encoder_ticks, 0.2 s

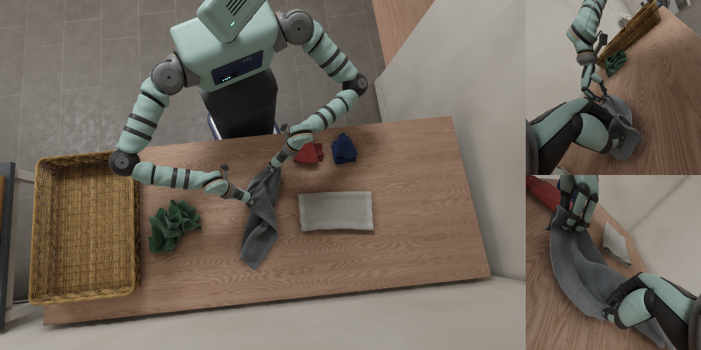R joints 70 68 -77 113 65 -40 43, 508 -158 40, 6 5 -100, 74 67 8, 4, tips 13 34 103, 17 50 105, 3 50 105. L joints 58 44 -58 115 73 -60 27, 437 0 52, 5 -13 -99, -38 91 -14, 2, tips 14 -35 103, 18 -50 105, 4 -50 105. Torso joints 213. Base. Camera 664 -137 1186, -18 7 -98, 41 91 -1
2843,2826,1168,3329,2793,1591,2542,4,13,34,103,17,50,105,3,50,105,2707,2551,1386,3358,2875,1367,2351,2,14,-35,103,18,-50,105,4,-50,105,213,0,0,2048

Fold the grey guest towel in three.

2852,2847,1178,3346,2803,1591,2547,0,15,49,97,16,37,100,4,43,102,2722,2554,1394,3366,2878,1354,2377,0,15,-49,96,17,-38,100,3,-44,102,213,0,0,2048
